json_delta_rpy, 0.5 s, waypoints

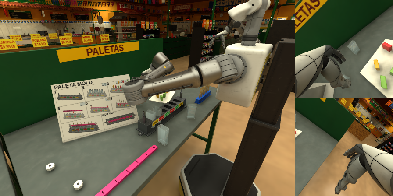R 370 -563 1153, 0 0 -100, 100 0 0, 104, tips 9 -10 133, 25 112 135, 7 113 135, -11 113 131. L 575 155 942, 2 2 -100, -100 1 -2, 66, tips 12 -10 134, 26 -92 135, 7 -92 136, -11 -44 71. Base. Camera -83 902 1328, 60 -67 -44, -75 -66 -1

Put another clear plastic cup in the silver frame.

{"right": {"position": {"x": 0.4, "y": -0.2, "z": -0.3}}, "left": {"position": {"x": 77.2, "y": -38.5, "z": -4.7}, "rotation": {"roll": -0.3, "pitch": 0.9, "yaw": -33.8}, "grip": 0.71, "thumb": {"thumb_x": -0.9, "thumb_y": 4.6, "thumb_z": 0.0}, "index": {"index_x": 0.0, "index_y": -3.5, "index_z": 0.0}, "middle": {"middle_x": 0.0, "middle_y": -3.5, "middle_z": 0.0}, "ring": {"ring_x": 0.0, "ring_y": 0.0, "ring_z": -0.4}}, "base": {"forward": 0.1, "left": 0.0, "turn_left": 0.0}}
